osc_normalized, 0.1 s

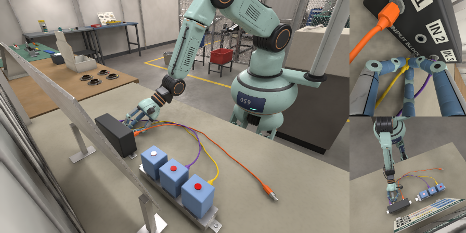R 649 -235 16, 81 -22 -55, 3 -91 41, 9, tips 0 -12 145, 8 5 144, -12 11 146. Base. Camera 914 287 432, -59 -59 -55, -69 72 -4

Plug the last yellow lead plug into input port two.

[0.000, 0.000, 0.006, 0.000, 0.000, 0.000, 1.00, 0.000, 0.000, 0.000, 0.000, 0.000, 0.000, 0.000, 0.000, 0.000, 0.000, 0.000, 0.000]
